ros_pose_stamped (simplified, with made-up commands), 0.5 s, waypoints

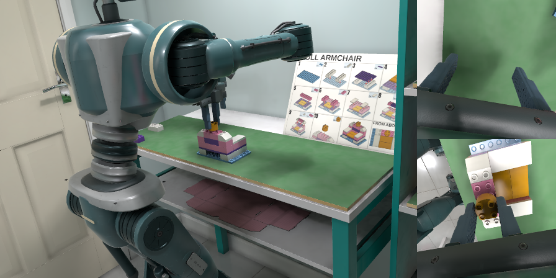R 317 -1 130, 0 0 -100, 100 0 0, 30. L 497 160 106, 1 1 -100, -100 0 -1, 80. Base. Camera -535 -880 531, 64 68 -35, 69 -71 -12
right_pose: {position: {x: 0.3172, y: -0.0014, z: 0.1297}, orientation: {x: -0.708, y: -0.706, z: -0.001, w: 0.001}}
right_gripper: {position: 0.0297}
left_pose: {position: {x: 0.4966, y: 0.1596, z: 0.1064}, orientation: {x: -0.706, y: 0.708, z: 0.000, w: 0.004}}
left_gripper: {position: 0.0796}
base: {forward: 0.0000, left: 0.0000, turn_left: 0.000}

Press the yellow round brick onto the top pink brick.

right_pose: {position: {x: 0.3173, y: -0.0014, z: 0.1160}, orientation: {x: -0.708, y: -0.706, z: -0.001, w: 0.001}}
right_gripper: {position: 0.0000}
left_pose: {position: {x: 0.4965, y: 0.1595, z: 0.1061}, orientation: {x: -0.707, y: 0.707, z: 0.001, w: 0.004}}
base: {forward: 0.0001, left: -0.0001, turn_left: 0.000}
